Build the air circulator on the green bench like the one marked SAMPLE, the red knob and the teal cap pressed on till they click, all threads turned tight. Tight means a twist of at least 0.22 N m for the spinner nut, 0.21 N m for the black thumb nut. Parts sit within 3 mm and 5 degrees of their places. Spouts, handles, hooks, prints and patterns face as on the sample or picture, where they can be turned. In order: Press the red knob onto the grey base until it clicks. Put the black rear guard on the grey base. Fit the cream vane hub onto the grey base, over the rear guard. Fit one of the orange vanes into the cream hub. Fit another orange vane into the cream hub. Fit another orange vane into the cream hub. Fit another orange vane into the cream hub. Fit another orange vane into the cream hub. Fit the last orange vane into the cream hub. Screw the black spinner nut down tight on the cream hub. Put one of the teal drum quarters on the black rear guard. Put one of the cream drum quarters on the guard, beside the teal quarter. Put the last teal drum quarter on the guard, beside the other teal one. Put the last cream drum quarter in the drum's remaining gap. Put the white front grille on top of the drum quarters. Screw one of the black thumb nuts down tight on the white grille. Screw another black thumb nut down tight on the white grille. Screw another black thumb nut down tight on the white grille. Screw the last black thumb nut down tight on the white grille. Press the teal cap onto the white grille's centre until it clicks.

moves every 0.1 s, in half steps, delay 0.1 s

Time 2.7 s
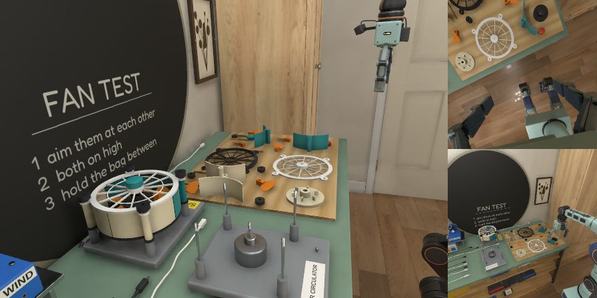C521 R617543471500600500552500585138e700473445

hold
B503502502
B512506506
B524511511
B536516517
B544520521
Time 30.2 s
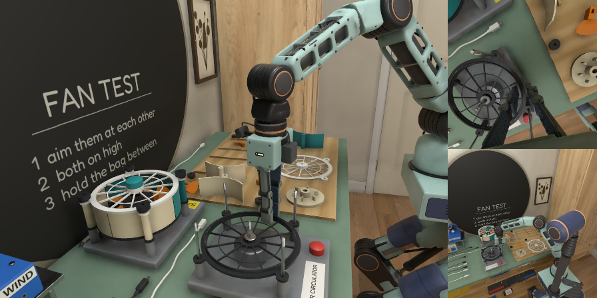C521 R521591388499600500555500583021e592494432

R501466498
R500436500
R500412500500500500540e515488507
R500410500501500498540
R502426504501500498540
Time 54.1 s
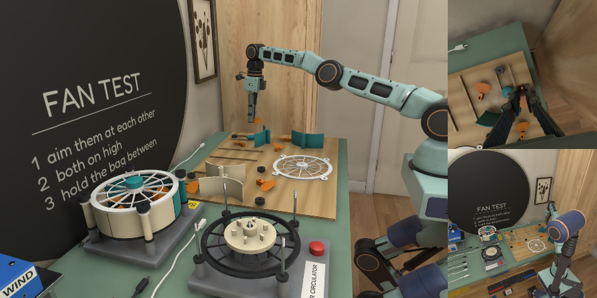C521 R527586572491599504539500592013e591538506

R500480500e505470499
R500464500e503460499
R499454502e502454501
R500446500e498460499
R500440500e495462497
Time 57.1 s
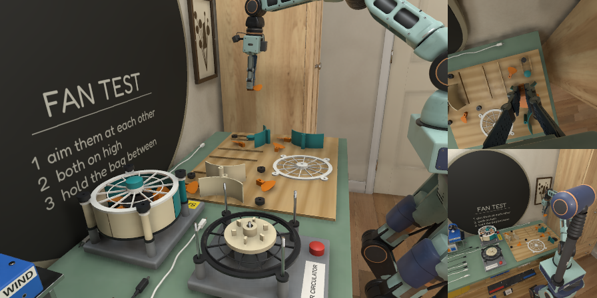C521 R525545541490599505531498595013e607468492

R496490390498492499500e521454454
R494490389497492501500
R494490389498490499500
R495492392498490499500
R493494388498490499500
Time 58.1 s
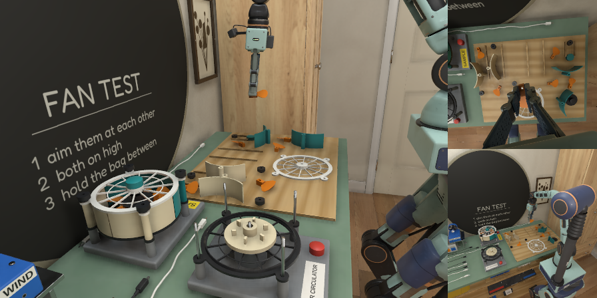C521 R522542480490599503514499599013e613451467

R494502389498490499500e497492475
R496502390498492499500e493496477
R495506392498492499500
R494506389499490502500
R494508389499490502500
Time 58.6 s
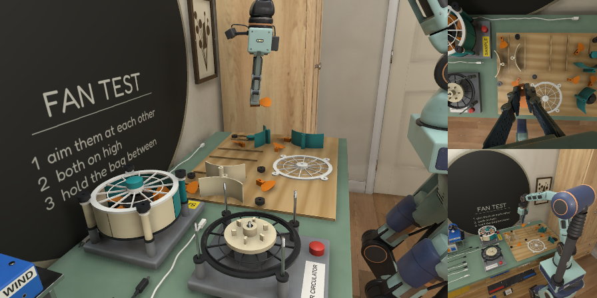C521 R520543452490599501506499600013e611450459

R495510392500492500500
R495514392498492499500
R494516389497490501500
R494518389499490502500
R496520390500490500500
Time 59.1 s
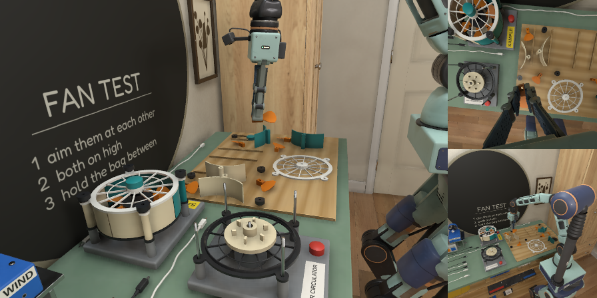C521 R519546422489599500498499600013e603452451

R495524392498490499500e459524471
R495528396497492501500e458526470
R495534396499492502500e460528462
R496540397499492502500
R496550402499492502500
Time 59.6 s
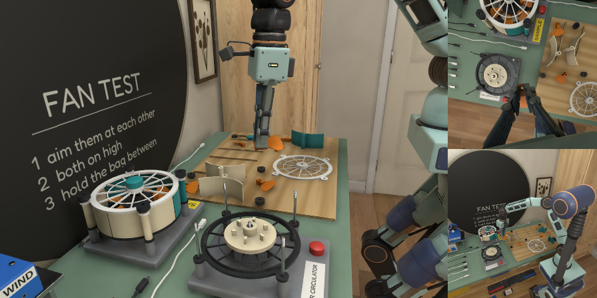C521 R517555390490599500488499599013e591460440

R495560411499492502500
R496572425499494502500
R498578441499496502500
R499568467
R498552487497498501500
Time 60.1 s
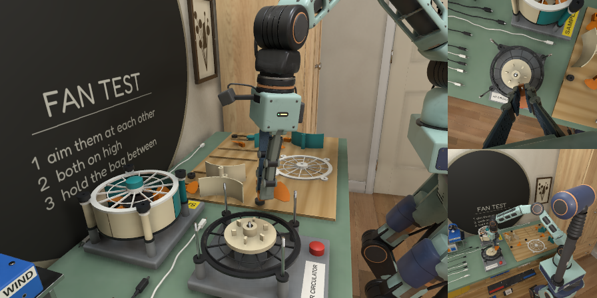C521 R516574372489599500484499599013e582471428

R499532497
R499520502
R502510501
R502504501
hold
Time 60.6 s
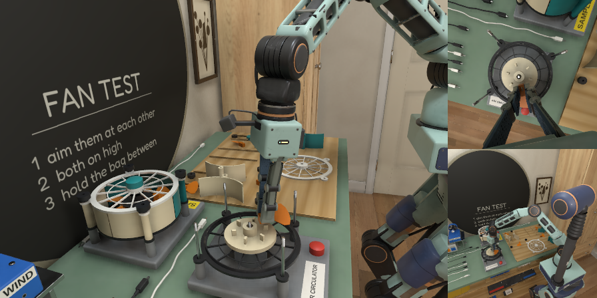C521 R516580371489599498483500599013e580473428

hold
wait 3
R503504499502500501500
R504508498
R503510499
R502512501
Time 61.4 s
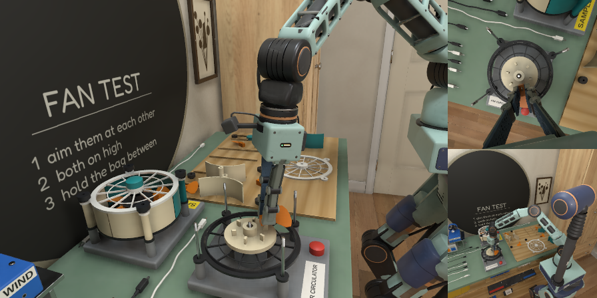C521 R516581371489599499483499599013e580473427

R500512500
R500510500
R497510501
R500510500
R500508500
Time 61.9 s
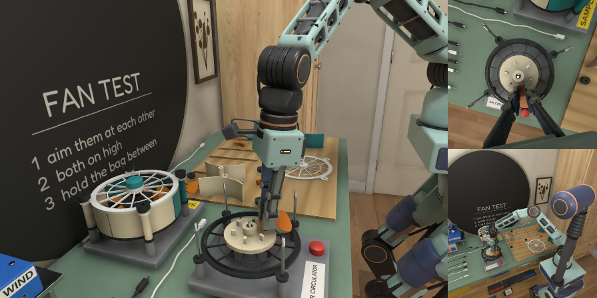C521 R516584371489599499483499599013e580474427

R500508500
hold
hold
R500502500500500500510
R500502500500500500508
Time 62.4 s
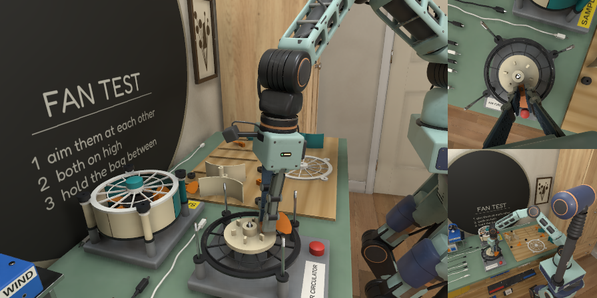C521 R516584371489599499483499599013e579475426

hold
hold
R501496498
R501484498e500498504
R500470500500500500505e505492508
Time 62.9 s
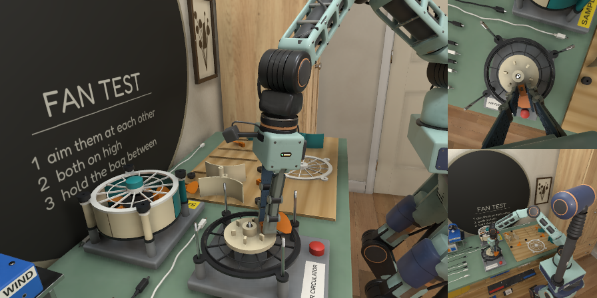C521 R517583371489599499483499599021e579474427

R499460506e509486508
R498456511500502500500e512482512
R498460538500508500500
R498472569499514497500
R497482594498518496500
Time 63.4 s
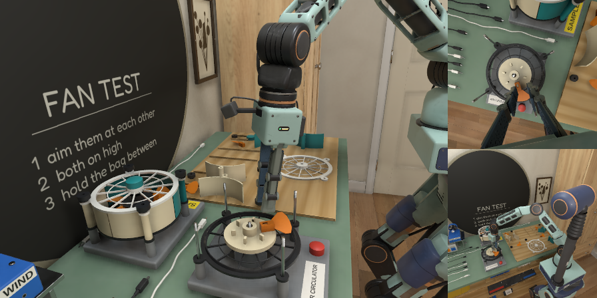C521 R516573382489599499490500600026e584468433

R496490603498520496500
R496494607499522497500
R498496608499522497500
R497500606499522497500
R496502607499522497500
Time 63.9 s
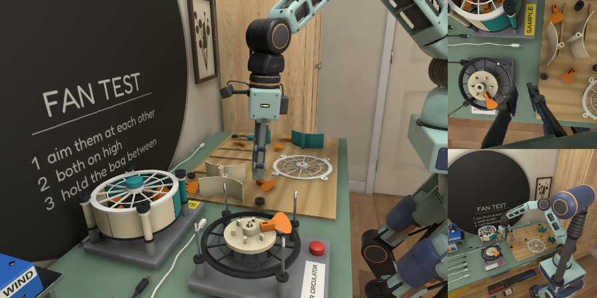C521 R516572412491600499511502599026e590462447

R496504607499520497500e515494549
R498504608499520497500e513496548
R498506608499522497500e512498542
R497506606499522497500e510500538
R497508606499520497500e508504537
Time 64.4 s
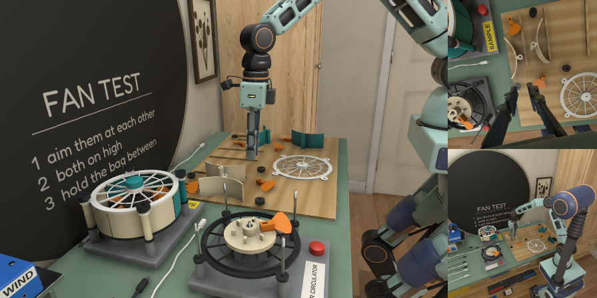C521 R515573442494600499531503595026e594461459

R497508610501522498500e507506539
R498510608501522498500
R497510606499520497500
R497512606499520497500
R496512607501522498500
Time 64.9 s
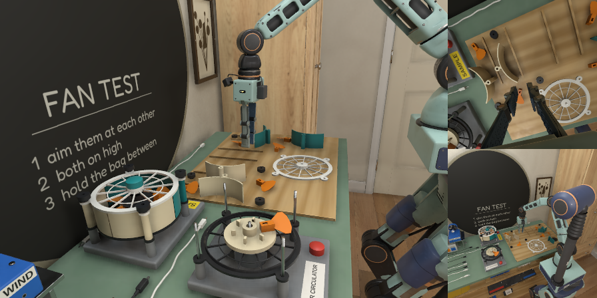C521 R515576471496600500550502587026e595464470

R498514608501522498500
R497514606501522498500
R497516606501522498500
R499516607501520498500
R498518608501520498500
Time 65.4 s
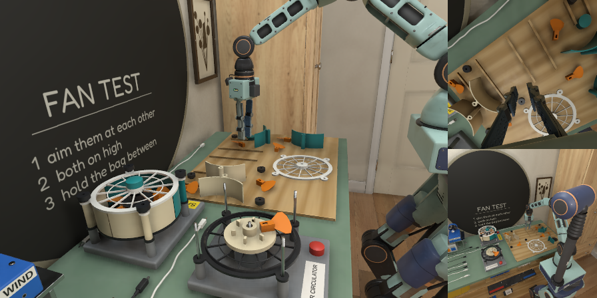C521 R515580501498600500566501575026e593471481

R497520606501522498500e491544546
R499524607501522498500
R499526607500520500500
R497528598500520500500
R497532594501520498500
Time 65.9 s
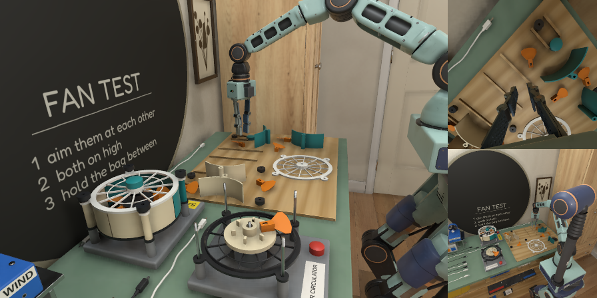C521 R514586527499600500579501561026e589486493

R498536569503514499500
R500536539503508499500
R500528516
R500520504
R500510500
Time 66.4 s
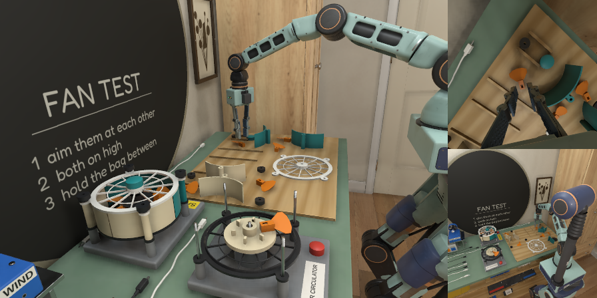C521 R514594538500600500583499555026e586497497

R500506500
R498504499
hold
hold
hold
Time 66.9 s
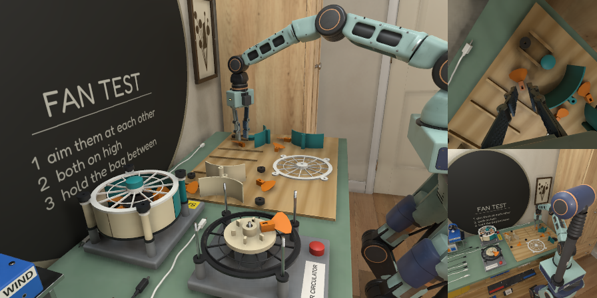C521 R514595537500600501583499555026e586497496

R500514500
R497530501
R497534501
R500526500
R501518498
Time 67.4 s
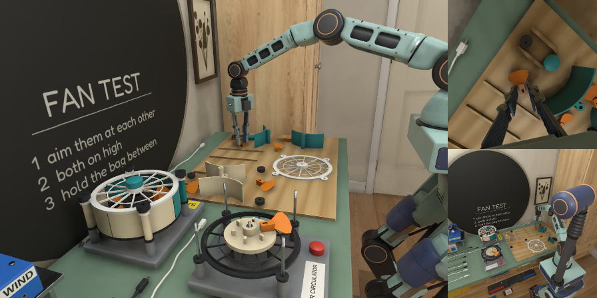C521 R514601538500600501583499555026e585500497

R500512500
hold
hold
R500498500500500500474
hold
